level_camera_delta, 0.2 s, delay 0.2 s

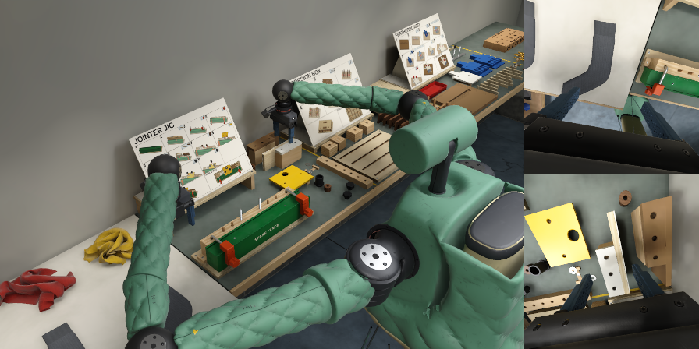R 57 1131 1872, 0 100 0, -69 0 72, 71. L -278 991 1137, 0 100 0, 72 0 70, 110. Base. Camera 1264, -2 58 82, 100 3 0

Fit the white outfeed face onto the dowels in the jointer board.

R500505500500500500500 L500500500500500500500 B500500500
